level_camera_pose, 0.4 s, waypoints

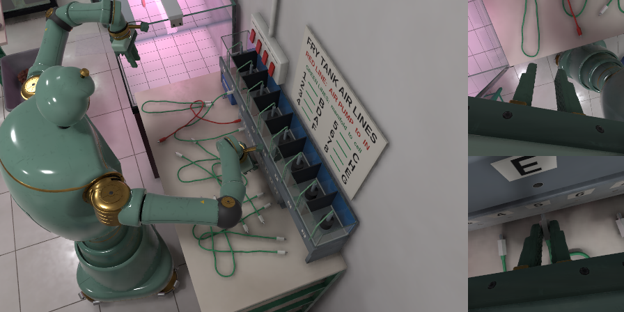R 96 1304 766, 47 86 18, 33 2 -94, 12. L -340 1029 1036, 18 98 -3, -14 0 -99, 26. Base. Camera 1351, 1 85 53, 100 -2 0
R524826441547586518533502406012 L415757509518598497486500401026 B500500500

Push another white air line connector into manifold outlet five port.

R527826443547586518533502406000
